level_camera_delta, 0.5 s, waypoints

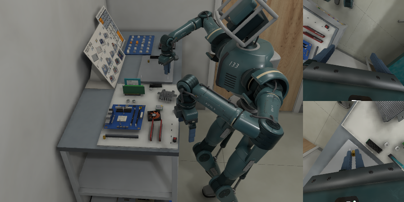R 57 982 1547, 0 100 -1, -66 -1 -75, 12. L 102 801 843, 0 100 0, 25 0 -97, 110. Base. Camera 1916, -3 62 79, 100 4 0

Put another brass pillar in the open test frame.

R504514518502500501489 L500500500500500500500 B500500500
